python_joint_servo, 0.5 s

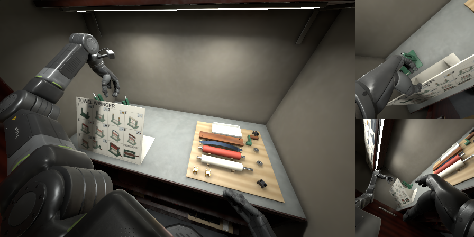R joints -31 12 -2 139 -86 58 -163, 197 -20 182, -28 96 6, 96 27 3, 96, tips 15 -12 123, 21 106 124, 4 106 125, -13 107 122, -28 104 102. L joints 115 87 -88 71 82 -104 2, 313 642 293, -41 -15 -90, -85 -30 43, 40, tips 15 -21 124, 23 -75 125, 6 -77 125, -10 -40 66, -21 -39 59. Torso joints 389. Base. Head 34 40. Camera 58 51 591, 63 43 -64, 57 -82 0
right.servo_j([-0.546, 0.207, -0.042, 2.421, -1.506, 1.018, -2.838])
right.gripper.move(0.096)
right.move_thumb(0.015, -0.012, 0.123)
right.move_index(0.021, 0.106, 0.124)
right.move_middle(0.004, 0.106, 0.125)
right.move_ring(-0.013, 0.107, 0.122)
right.move_little(-0.028, 0.104, 0.102)
left.servo_j([2.005, 1.513, -1.538, 1.235, 1.431, -1.818, 0.030])
left.gripper.move(0.040)
left.move_thumb(0.015, -0.021, 0.124)
left.move_index(0.023, -0.075, 0.125)
left.move_middle(0.006, -0.077, 0.125)
left.move_ring(-0.010, -0.040, 0.066)
left.move_little(-0.021, -0.039, 0.059)
torso.move(0.389)
base.move(0.000, 0.000, 0.000)
head.move(0.602, 0.700)

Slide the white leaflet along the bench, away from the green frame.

left.servo_j([2.002, 1.514, -1.535, 1.256, 1.429, -1.884, 0.042])
left.gripper.move(0.016)
left.move_thumb(0.016, -0.041, 0.119)
left.move_index(0.022, -0.062, 0.123)
left.move_middle(0.006, -0.062, 0.122)
left.move_ring(-0.010, -0.040, 0.064)
left.move_little(-0.021, -0.039, 0.058)
